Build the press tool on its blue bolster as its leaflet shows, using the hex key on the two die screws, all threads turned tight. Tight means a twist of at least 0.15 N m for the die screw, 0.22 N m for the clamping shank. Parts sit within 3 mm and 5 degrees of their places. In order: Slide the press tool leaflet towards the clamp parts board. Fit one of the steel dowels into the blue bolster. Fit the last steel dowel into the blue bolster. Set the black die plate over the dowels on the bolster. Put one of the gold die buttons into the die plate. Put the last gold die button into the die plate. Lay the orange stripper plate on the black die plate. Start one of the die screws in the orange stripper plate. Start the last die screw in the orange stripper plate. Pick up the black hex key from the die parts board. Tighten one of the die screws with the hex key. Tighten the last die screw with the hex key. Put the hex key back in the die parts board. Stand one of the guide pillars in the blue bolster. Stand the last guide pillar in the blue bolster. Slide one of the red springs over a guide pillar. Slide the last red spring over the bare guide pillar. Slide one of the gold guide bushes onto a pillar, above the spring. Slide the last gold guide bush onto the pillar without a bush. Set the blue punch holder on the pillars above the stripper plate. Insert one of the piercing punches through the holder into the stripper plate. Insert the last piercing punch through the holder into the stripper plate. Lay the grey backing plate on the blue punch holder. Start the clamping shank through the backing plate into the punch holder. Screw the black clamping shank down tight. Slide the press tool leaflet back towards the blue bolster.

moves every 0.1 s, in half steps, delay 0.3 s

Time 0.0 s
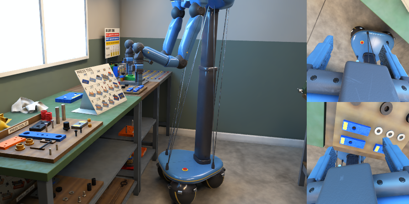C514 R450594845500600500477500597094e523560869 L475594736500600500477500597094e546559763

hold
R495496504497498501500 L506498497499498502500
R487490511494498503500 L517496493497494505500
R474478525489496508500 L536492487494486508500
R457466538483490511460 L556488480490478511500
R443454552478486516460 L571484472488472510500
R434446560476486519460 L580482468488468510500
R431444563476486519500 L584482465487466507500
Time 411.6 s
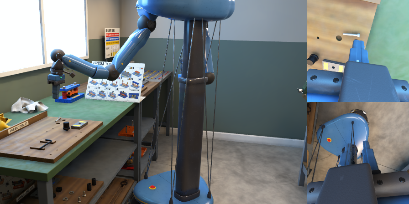C514 R560622808500600500592500538021e590582737 L366600641490599495521507598000e438568680

L503518495504464500500
L503518495504462500524
L504518493503462499500
L503518495503464499500
L503518495504464500500
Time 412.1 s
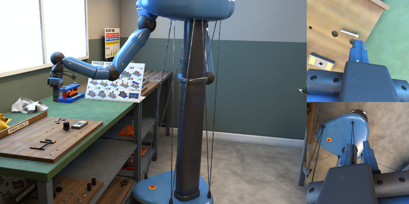C514 R560622808500600500592500538021e590582736 L366604640492600496492504600000e438568679

L503518495504464500500
L503518495503464499500
L503518495503462499500
L503516495503462499500
L503516495503464499500
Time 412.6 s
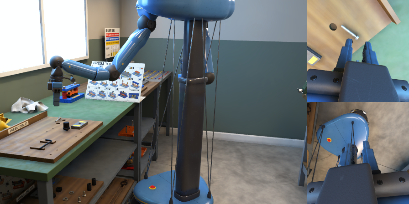C514 R560622808500600500592500538021e590582736 L367609638494600496458501591024e438568679

L503518495503464499500
L503518495503464499500
L503518495503464499500
L503516495503464499500
L503516495503462499500
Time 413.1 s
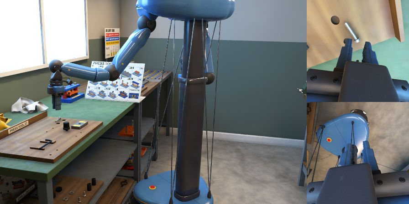C514 R560622808500600500592500538021e590582736 L368614637496600497429499570024e438568678

L503518495503462499500
L503518495503464499500
L505518496501464498500
L505518496501464498500
L503518495501464498500
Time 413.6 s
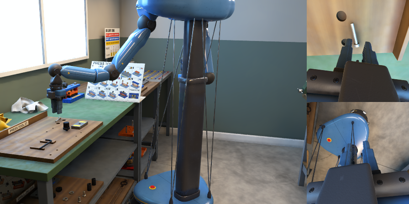C514 R560622808500600500592500538021e590582736 L368619635498600499409499541024e438567677

L503512495501472498500
L502508496501480498500
L501504498500490500500
L500502500
hold
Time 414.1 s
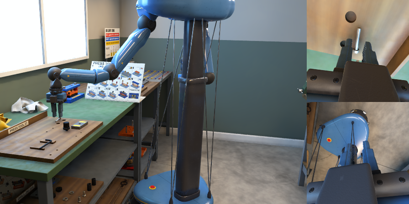C514 R560622808500600500592500538021e590582736 L369624634500600500401500511024e437566676

L499498502500500500500
hold
L500500500
L501504498
L503510499
L503516499
L502522501
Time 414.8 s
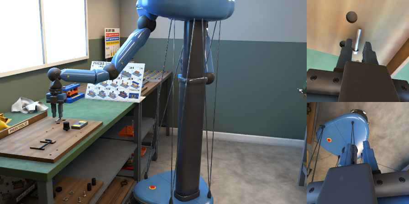C514 R560622808500600500592500538021e590582736 L369624634500600500400500508024e437566676

L500520500
L500514500
hold
hold
hold
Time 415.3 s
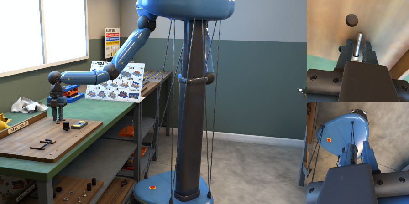C514 R560622808500600500592500538021e590582736 L369629634500600500400500508024e437566676

L500502500500498500476
hold
hold
hold
hold
hold
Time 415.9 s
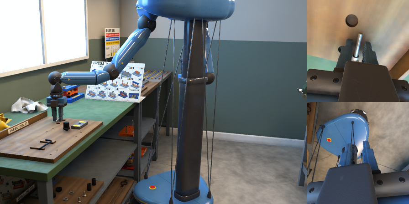C514 R560622808500600500592500538021e590582736 L369629634500600500400500507023e438566676

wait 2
R497494510502506501500 L500490500
R496486525504512500500 L501476503500502500500
R493478548509520500500 L504452514502504501500
R491472565512528502500 L511434531503508504500
R494468576512532504500 L519432558503518506500
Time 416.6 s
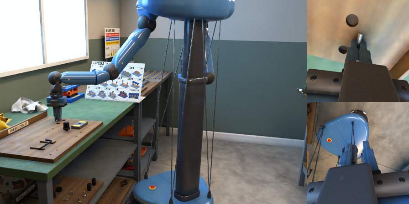C514 R560621809499600500593500537021e589582737 L370628634500600500400500507006e438566676

R497466582514534503500 L526442579503524511500
R498466585514534503500 L530458586501526516500
R498466585516534504500 L527470582500526521500
R500466586516534504500 L524476576501526523500
R501466584515534506500 L523478573500526525500
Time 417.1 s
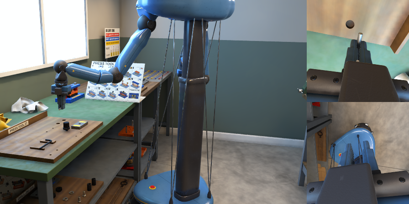C514 R558613827499599511599499511021e583586751 L373613645494600502402494519006e445573682

R506468580514534503500 L524480578502528522500
R512470576513534500500 L528478585507530517500
R519474567512534499500 L529476587510532516500
R527476557511534497500 L529476587510532515500
R537480546511534492500 L529478583510532515500
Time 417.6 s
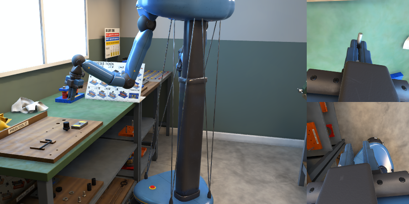C514 R558604850502597525598504478021e576588769 L380606667474596506414474543006e461583694

R545482535508534489500 L528478580513532514500
R553482523507534486500 L528478580516532513500
R560482516508534484500 L527478577516532513500
R564482507507532483500 L525478577515532510500
R571480499507528483500 L526478575517532511500
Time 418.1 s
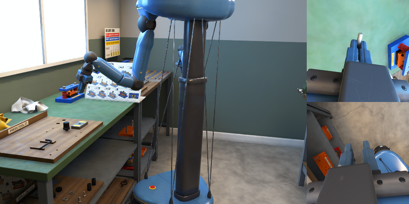C514 R567598865516594531586502448021e573587782 L389600690465590524435458563006e474587701

R583474485507524483500 L527480573517532511500
R595468471508520484500 L528480571518532509500
R599466462507516488500 L527478569520530508500
R598464459506512489500 L527478569520530508500
R597462458506508492500 L527478569520530508500
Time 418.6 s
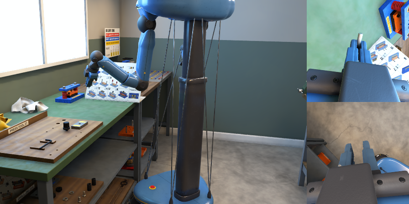C514 R586593866539587530567495426021e574587783 L396594712466581547461442572006e481588705

R595462457505504494500 L527478569521530507500
R593462456505504494500 L530480568520532504500
R593462456505504494500 L532480569521532502500
R593460456505504496500 L530478568522530500500
R593460456503504495500 L532476569522530498500
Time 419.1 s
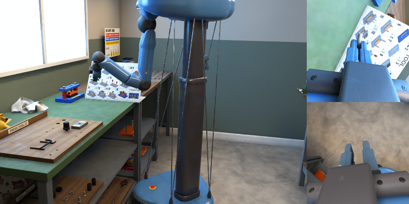C514 R613583855549582530559495419021e578588777 L404588731477568570487427567006e484588706

R593462456504504493500 L533476570522530493500
R595460457505504494500 L535476570521528491500
R593460456505504496500 L535476570516528486500
R593462456505504494500 L534476572513528480500
R594462459505506494500 L535476570509524475500
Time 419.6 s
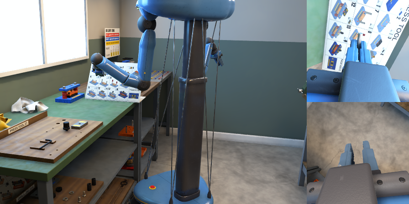C514 R639572842554578532556496417021e582587778 L413582750501552585503415552006e483588706

R594460459505506494500 L535478570504520471500
R587464464506504497500 L534478568499518468500
R575468469506504497500 L533480562494516468500
R552476478505504496500 L530482559489512469500
R531486489 L526482554486508470500
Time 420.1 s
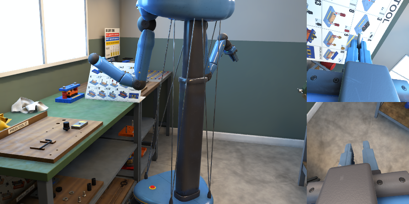C514 R665561830559573534552498415021e596585783 L423576770532539586496410542006e476587709

R514494496501502498500 L518486543487506477500
L512492529490504485500
L507496513
R500498500 L502498501499500497500
hold
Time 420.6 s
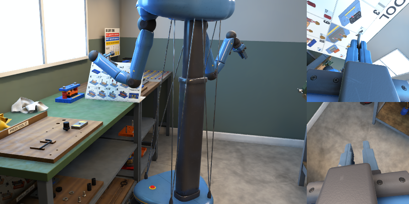C514 R678556825561571535550500413021e605582784 L431571786551536578477418552006e468586714

hold
B500500501
B499502506
B498505517
L498500499 B497508530
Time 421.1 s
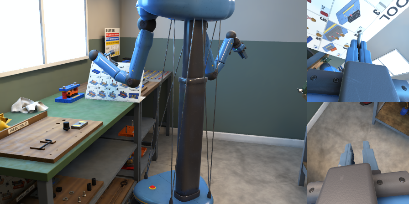C514 R678556825561571535549500413021e605582784 L432570787553536577475420555006e467585715

B496511541
B495513551
B493515559
B492517567
B492519571
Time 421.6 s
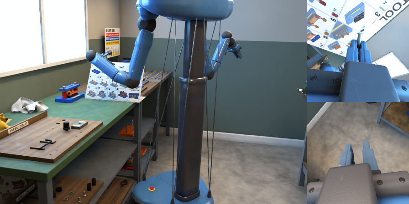C514 R667556834558571540557500418021e597582786 L425570775546536581471420552006e466585706

B492519575
B491519575
B491519574
B492519571
B493517566
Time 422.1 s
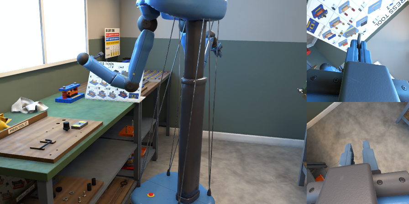C514 R629556852546571553576500435021e574582789 L410570733524536590458420543006e467585677

B493515559
B494512549
B496510539
B498507528
B499504516
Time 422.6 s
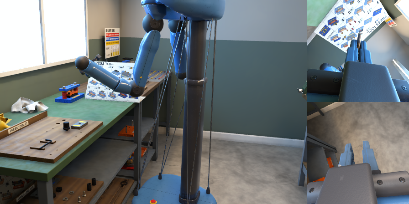C514 R586555859531571564590500457021e550582785 L406570688500536593448420530006e476585649

B500502507
B501503509
B502506521
B503510534
B504513545
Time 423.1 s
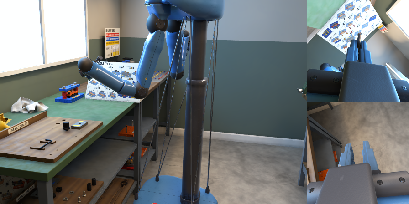C514 R571556860524571566594500466021e542582782 L408570672491536593446420525006e481585640

B504516555
B505518563
B505520569
B506521573
B505521574
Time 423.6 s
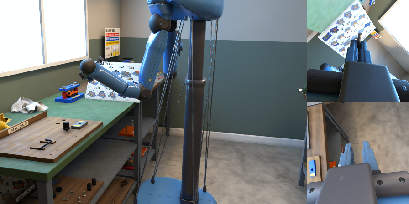C514 R545556859515571569598500479021e527582777 L409570650478536591443420518006e486585628

B505521574
B505521573
B506520568
B505517561
B504514552
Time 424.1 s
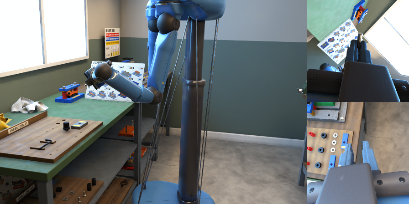C514 R494556844495571570600500507021e499582760 L421570606454536581440420501006e501585606

B503512542
B503509531
B502505519
hold
hold
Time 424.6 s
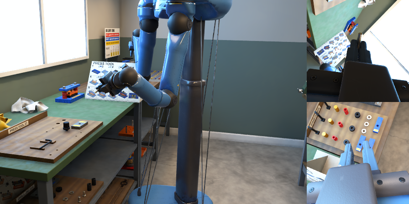C514 R458555822480571568596500529021e481582742 L439571574437536569441420488006e517585592

hold
hold
hold
hold
R494490495502500501500 L493504505503500499500
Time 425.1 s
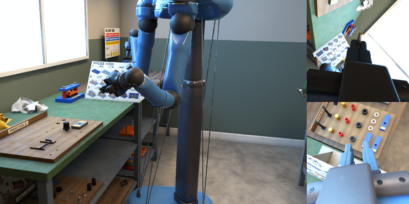C514 R453556819478571567595500532021e479582739 L443570570435536567442420486006e520585590

R483484489504498502500 L484510517504502497500
R458484476505496503500 L470518532509504496500
R436490462506494505500 L455526542513506493500
R421496449503492506500 L443534552515508492500
R412502440502492505500 L438540558518508491500
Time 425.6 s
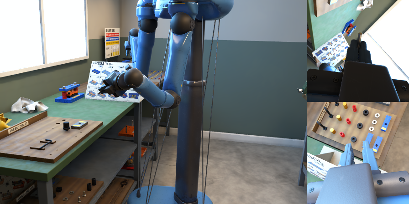C514 R451554817477570568595500532021e478582739 L441572571436535568441421485006e520585591

R408508438499490506500 L436542561519508490500
R408510438496490507500 L435540563519510490500
R411512437493490505500 L435540563518510491500
R413514434490488506500 L433540562518508491500
R416516427490488506500 L433540562519508490500
